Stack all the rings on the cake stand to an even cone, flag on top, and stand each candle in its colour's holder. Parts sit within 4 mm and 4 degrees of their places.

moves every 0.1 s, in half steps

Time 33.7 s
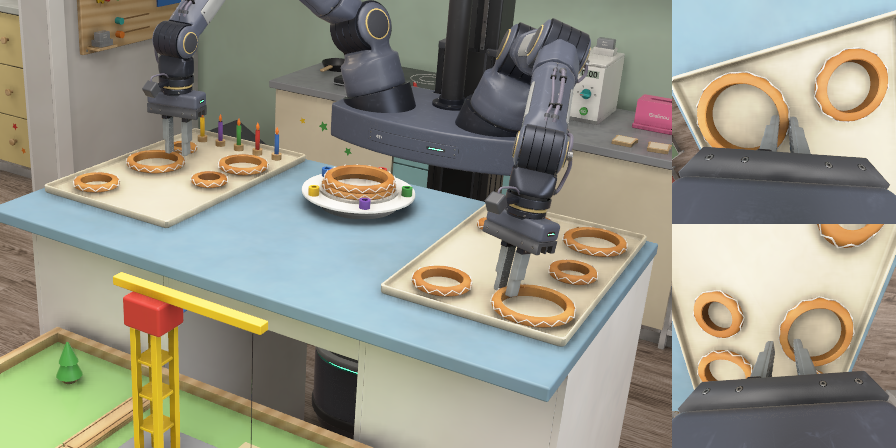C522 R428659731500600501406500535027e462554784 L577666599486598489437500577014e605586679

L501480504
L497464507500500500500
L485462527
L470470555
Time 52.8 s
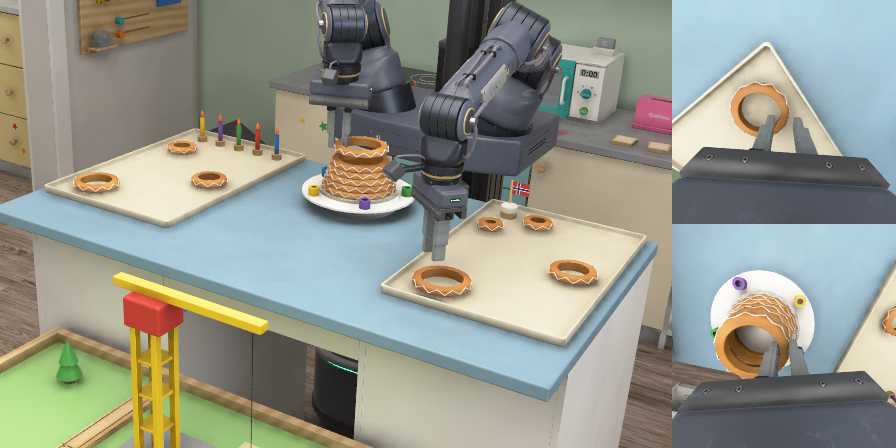C522 R510641697500600500402500518014e494542764 L549659616500600499467500594026e587580683

hold
R500498502
hold
R500502502 L501506504
R500510502 L501520504
R500514502 L501530504502500498500
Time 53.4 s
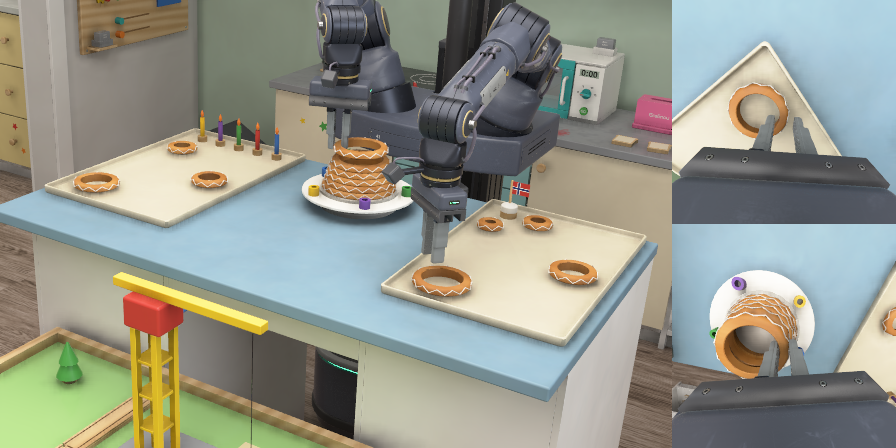C522 R510642697500600500402500518014e494543763 L549661617500600500467500594026e587581683

R500514502 L500528502
R500510502 L500522502500500500500
R500508502 L500514502
L501508504
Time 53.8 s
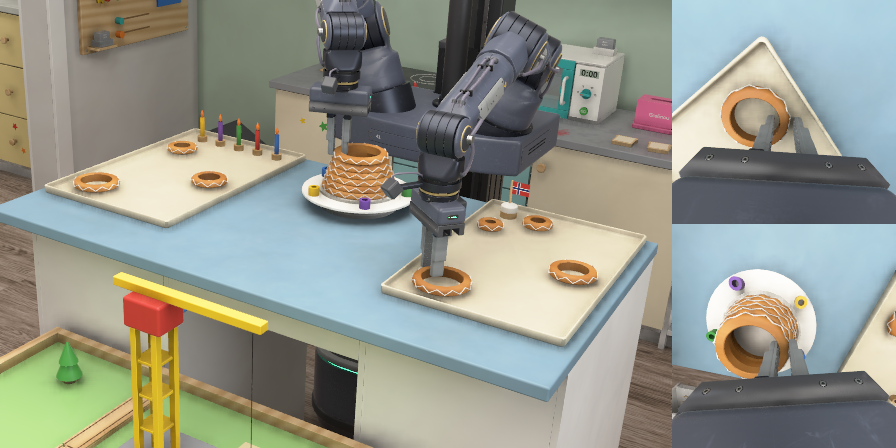C522 R510645697500600500402500518014e494543762 L549666616500600500466500594026e586584682

R498502502
hold
hold
R501498504500500500513 L498496502500500500483
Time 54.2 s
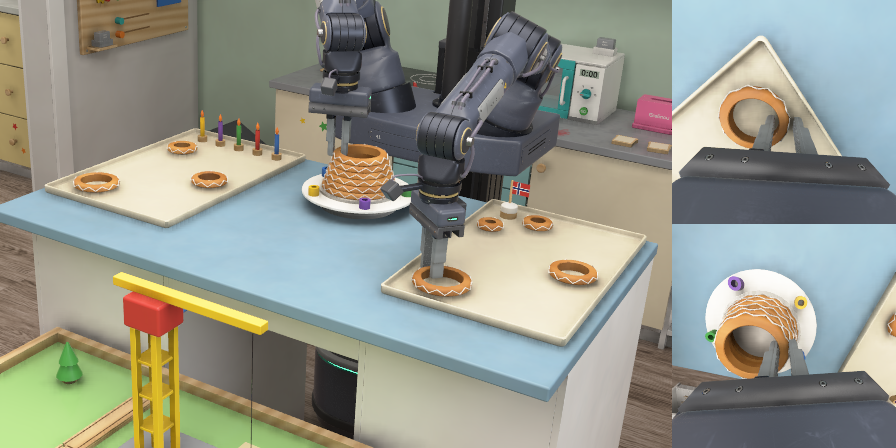C522 R510645697500600500402500518014e494544762 L549667617500600500466500594026e586584682

hold
hold
hold
hold
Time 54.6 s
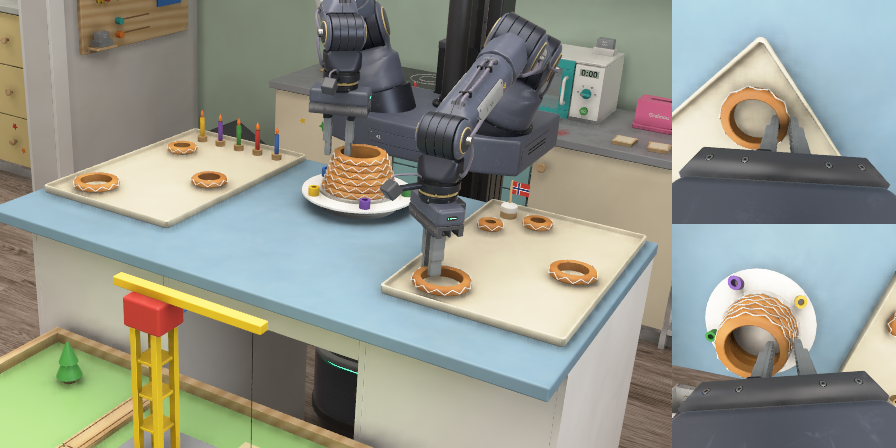C522 R510645698500600500402500518027e494544762 L549666617500600500466500594014e586584682

hold
R498488502 L500488502
R498470502e494496509 L500472502500500500495
R486456503e487490519 L497456515
R464452505498500500500 L489450537
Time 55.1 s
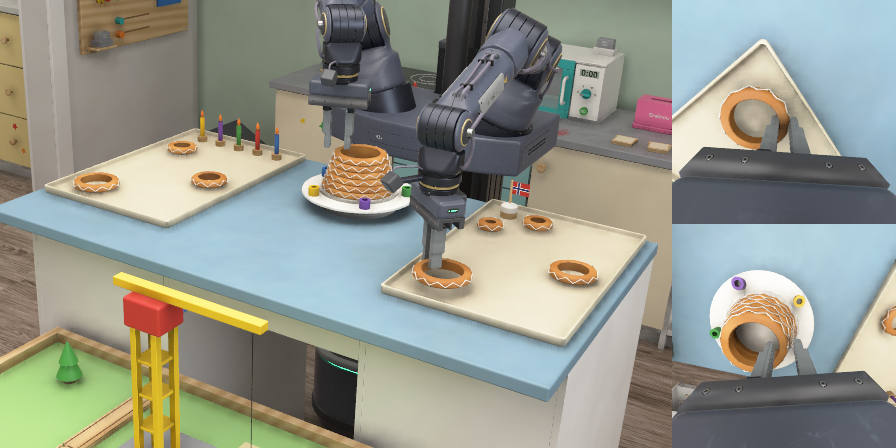C522 R509640698500600500402500518027e493542764 L549662617500600500466500594014e586581683

R434456509 L477450561
R409468514496500501500 L469454581
R391480513494500501500 L462454595500502500500
R387492514494500501500 L460456599
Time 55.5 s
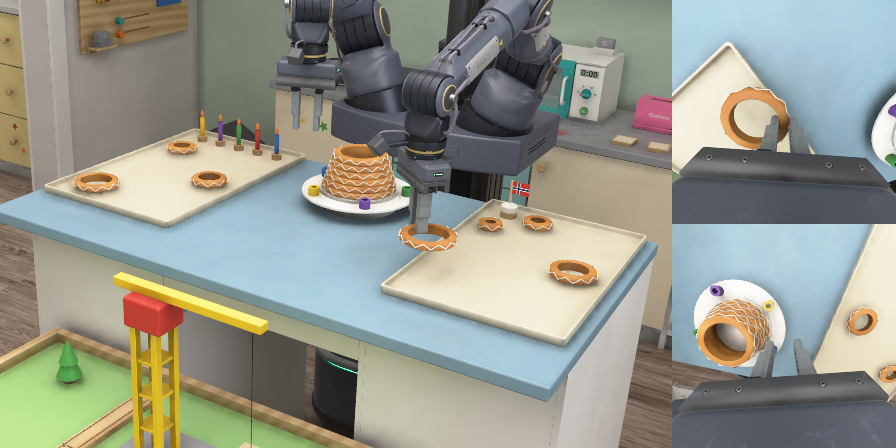C522 R491633699499600497402500518027e487540772 L543652633500600500467500594014e588564690

R389500514494500501500 L462458597
R388508512494500501500 L464456595500502500500
R386512510494500501500 L462450595
R389518507494500501500 L463448591502502500500
